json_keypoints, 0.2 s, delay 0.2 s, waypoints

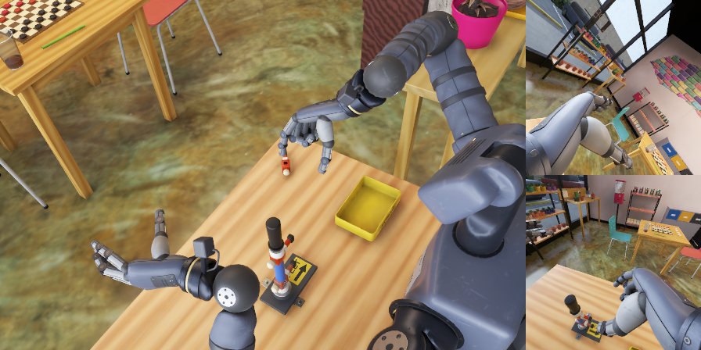R 392 -12 372, 2 50 -87, 100 -3 0, 51, tips 15 2 124, 15 91 125, 6 44 75, -10 40 66, -21 39 60. L 556 298 401, 90 -44 -4, -44 -90 2, 96, tips 15 12 123, 21 -106 124, 4 -106 125, -13 -107 122, -28 -104 102. Camera 53 530 1082, 41 -50 -76, -84 -54 -10
{"right": {"points": [389.9, -71.8, 476.4, 356.5, -10.8, 372.4, 427.3, -13.0, 372.4], "thumb": [15.3, 1.5, 124.4], "index": [15.5, 91.0, 125.2], "middle": [5.9, 43.7, 74.6], "ring": [-9.7, 40.2, 66.4], "little": [-21.0, 38.8, 60.0]}, "left": {"points": [448.8, 351.2, 406.6, 530.6, 246.1, 402.4, 581.9, 350.1, 400.3], "thumb": [15.0, 12.0, 123.1], "index": [21.1, -105.6, 124.2], "middle": [3.9, -106.2, 125.3], "ring": [-12.6, -106.9, 121.5], "little": [-28.2, -104.4, 102.2]}}

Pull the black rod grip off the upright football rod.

{"right": {"points": [391.4, -0.7, 434.0, 367.8, 60.2, 330.1, 419.3, 58.5, 330.2], "thumb": [15.3, 9.9, 124.4], "index": [15.5, 81.0, 125.2], "middle": [6.0, 43.7, 74.5], "ring": [-9.8, 40.2, 66.2], "little": [-21.1, 38.8, 58.0]}, "left": {"points": [448.6, 351.2, 406.7, 530.4, 246.0, 402.6, 581.7, 350.0, 400.4]}}
